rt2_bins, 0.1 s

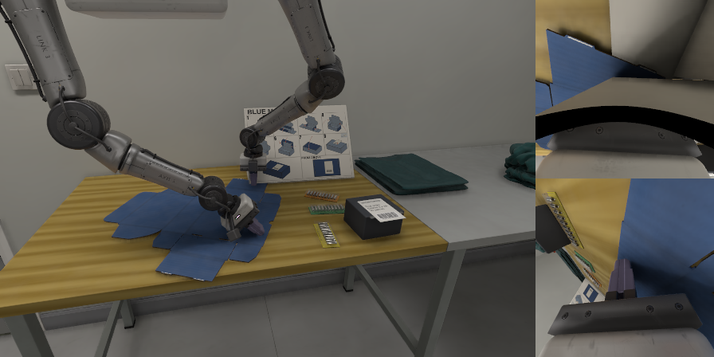R 62 205 15, -3 69 -73, 3 -73 -69, 0. L -244 229 26, 1 0 -100, 17 99 0, 0. Base. Camera 771 117 480, -91 15 -40, 16 99 -1

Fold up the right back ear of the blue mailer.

0 128 128 128 128 128 128 251 125 128 128 128 128 128 255 128 128 128
